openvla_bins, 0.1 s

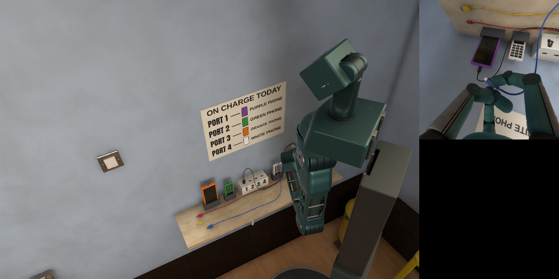R 425 82 1472, 8 2 100, -100 -1 8, 23, tips 0 30 106, 12 7 137, -13 8 137. Base. Camera 1285, -12 -75 -65

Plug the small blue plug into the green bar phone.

111 129 127 133 119 143 13 128 128 128 128 128 128 128 128 128 128 128 128
